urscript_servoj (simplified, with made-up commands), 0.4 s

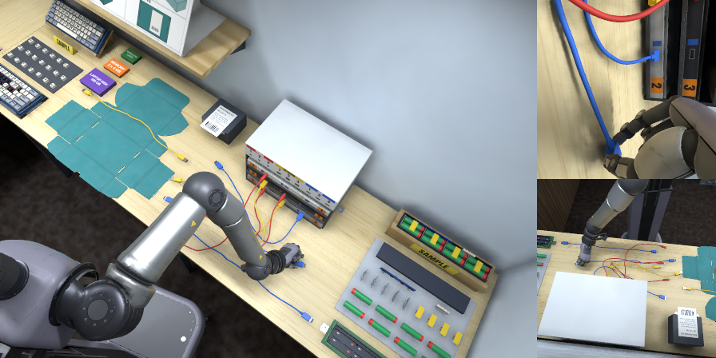R joints 99 9 -34 107 -6 49 -5, 391 -466 21, -4 -56 -83, 100 -6 0, 2, tips 12 29 103, 17 52 105, 6 36 54, -8 34 49. Torso joints 834. Base. Camera 81 -431 1130, 44 12 -89, 36 -93 5
servoj([1.7207, 0.1644, -0.5923, 1.8591, -0.1032, 0.8622, -0.0841])
rq_move(248)
set_thumb([0.012, 0.029, 0.103])
set_index([0.017, 0.052, 0.105])
set_middle([0.006, 0.036, 0.054])
set_ring([-0.008, 0.034, 0.049])
set_torso([0.834])
set_base([0.000, 0.000, 0.0000])

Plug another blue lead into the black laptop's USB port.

servoj([1.8076, 0.1733, -0.6547, 1.9082, -0.3342, 0.9545, -0.0911])
rq_move(255)
set_thumb([0.014, 0.035, 0.101])
set_index([0.015, 0.045, 0.103])
set_middle([0.006, 0.037, 0.053])
set_ring([-0.008, 0.035, 0.047])
set_base([0.000, 0.000, 0.0001])
